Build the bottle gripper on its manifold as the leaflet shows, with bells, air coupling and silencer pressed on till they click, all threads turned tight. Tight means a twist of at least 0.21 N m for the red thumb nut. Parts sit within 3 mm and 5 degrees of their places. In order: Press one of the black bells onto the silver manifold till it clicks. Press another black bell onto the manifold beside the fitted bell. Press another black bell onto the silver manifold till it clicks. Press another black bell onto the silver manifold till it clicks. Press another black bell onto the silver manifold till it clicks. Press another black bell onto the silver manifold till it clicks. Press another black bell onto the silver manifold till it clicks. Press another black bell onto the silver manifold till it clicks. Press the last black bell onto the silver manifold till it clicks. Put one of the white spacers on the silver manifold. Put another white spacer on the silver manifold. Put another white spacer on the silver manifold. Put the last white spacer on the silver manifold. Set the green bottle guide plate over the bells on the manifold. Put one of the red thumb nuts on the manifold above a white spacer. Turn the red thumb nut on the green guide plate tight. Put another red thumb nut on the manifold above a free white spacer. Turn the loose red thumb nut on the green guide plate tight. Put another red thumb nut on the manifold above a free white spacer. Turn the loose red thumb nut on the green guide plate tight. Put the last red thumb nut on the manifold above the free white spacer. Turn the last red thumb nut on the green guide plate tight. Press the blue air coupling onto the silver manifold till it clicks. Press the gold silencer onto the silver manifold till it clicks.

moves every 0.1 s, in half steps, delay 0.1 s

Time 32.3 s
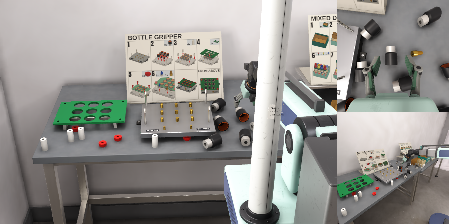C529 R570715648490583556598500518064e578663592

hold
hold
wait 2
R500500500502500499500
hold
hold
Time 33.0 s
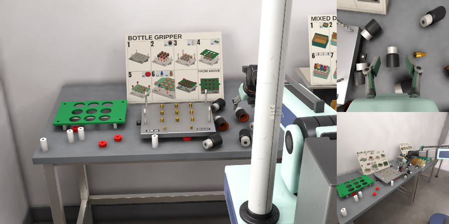C529 R569716649489582556598500518064e577666592

hold
R500516500
R500534500
R499552498
R499556498
R499546498
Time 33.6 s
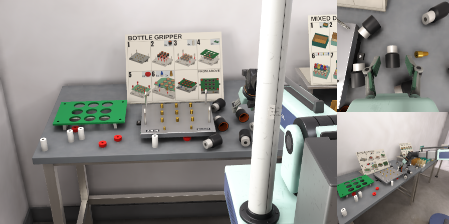C529 R569721649490582557598500518064e577670592

R500532500
hold
R500506500499502498468
hold
R500500500500500500500
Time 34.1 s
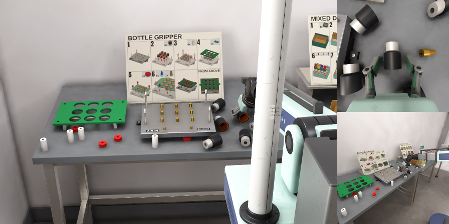C529 R569728649490582557598500518064e577675592

R500500500
hold
hold
R500496500
R500474500500502503500
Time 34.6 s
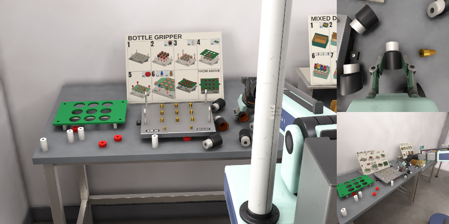C529 R569728649490582557598500518043e577675592

R500446500498504507500
R500414500496510514500
R497392500496514520500
R496380501494518524500
R493380501492520528500
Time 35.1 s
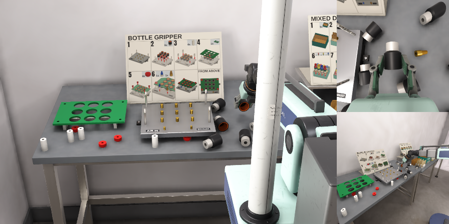C529 R569712649487582556599508512043e578665592

R481392503489526533500
R467410505486530539500
R450436509483532544500
R437460513480534547500
R421484516477538552500
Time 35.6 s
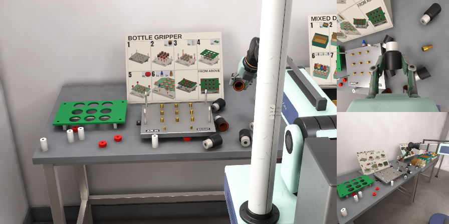C529 R563692649475582552593535489043e579647595

R408500516474542555500
R398512517471544558500
R394518518466544559500
R392522520461544558500
R392524520456544557500
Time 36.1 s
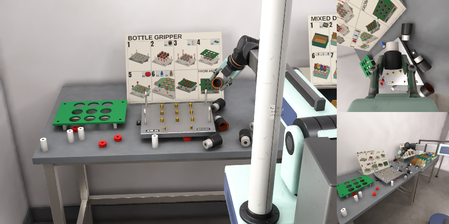C529 R542693653457578545563562453043e571648602

R392522520455542555500
R391522518451542553500
R393522517450540552500
R393522517446538550500
R394522518444538549500
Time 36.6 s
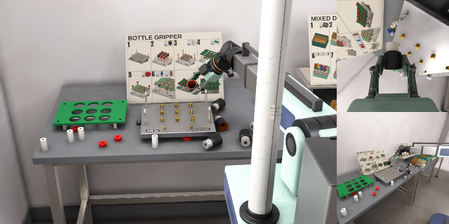C529 R519698658439571535517555418043e559655612

R392522520442536546500
R392522520440534544500
R395522517439532543500
R416530513450526533500
R440532510463518524500
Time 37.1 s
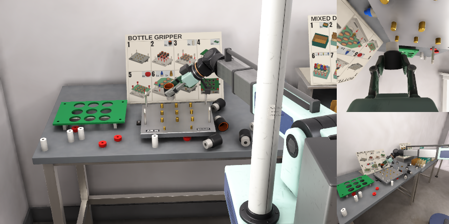C529 R496703662424561524481514403043e546665624

R467526505479510513500
hold
hold
hold
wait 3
R500504500
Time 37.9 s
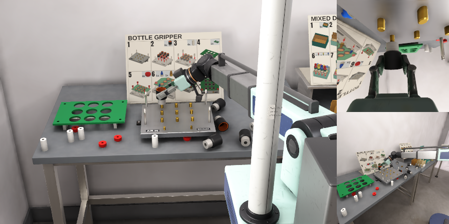C529 R490707663421558521474500403043e542671627

R500510500
R500514500
R500514500
R502510499
hold
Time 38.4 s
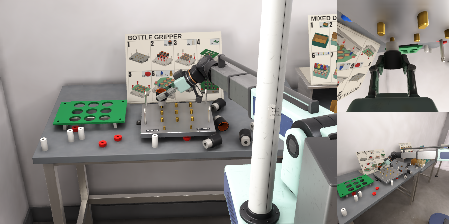C529 R490709663421558521474500403043e542672627

hold
hold
R500508500
R500516500
R500522500
R500520500
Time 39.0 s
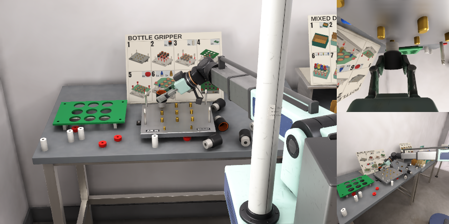C529 R490711663421558521474500403043e542674627

R500516500
R500520500
R500522500
R500518500
R500506500
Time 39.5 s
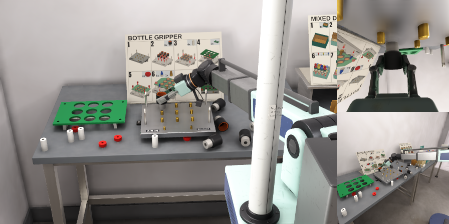C529 R490712663420556522474500403043e542676627

R500494500
R500492500
hold
hold
R500496500
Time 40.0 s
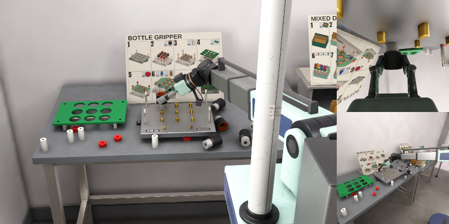C529 R490712663421558521474500403043e542675627

R500498500501500502510
R500500500501500502508
hold
hold
R503500500
